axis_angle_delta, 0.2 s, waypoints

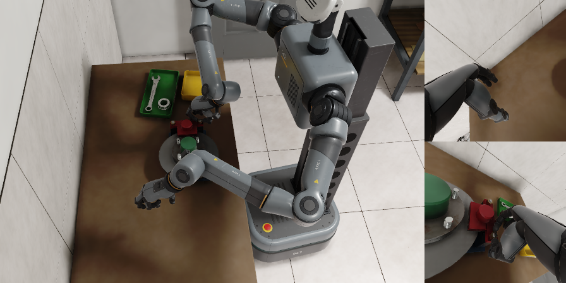R 416 -100 89, -1 0 -100, 78 -63 -1, 8, tips 17 28 107, 25 61 109, 6 44 66, -13 41 58. L 635 257 163, 0 0 -100, -99 15 0, 75, tips 17 -1 124, 28 -92 125, 6 -93 125, -13 -40 67. Base. Camera 638 984 1426, -15 -58 -80, -97 23 1

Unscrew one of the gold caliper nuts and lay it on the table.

right position: 0.1 0.0 0.0; rotation: -0.02 0.00 -1.00 17.2; gripper: 2.3; thumb: 0.0 -1.0 0.1; index: 0.1 1.3 -0.1; middle: 0.0 0.0 0.6; ring: 0.0 -0.1 0.5
left position: 0.0 0.0 0.0; gripper: 7.5; thumb: 0.0 0.0 0.0; index: 0.0 0.0 0.0; middle: 0.0 0.0 0.0; ring: 0.0 0.0 0.0
base: 0.0 0.0 -0.1
